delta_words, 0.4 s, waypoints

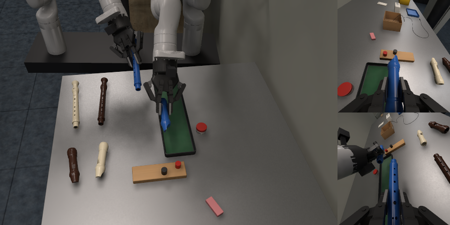R -104 645 813, 40 60 -70, -84 54 -2, 19. L 4 675 619, 0 66 -75, -98 -16 -14, 23. Camera 1649, 2 75 66, 100 -3 0

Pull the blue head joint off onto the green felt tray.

R right 0 close 19 L right 39 down 54 near 4 tipnear 2 tipright 9 close 23
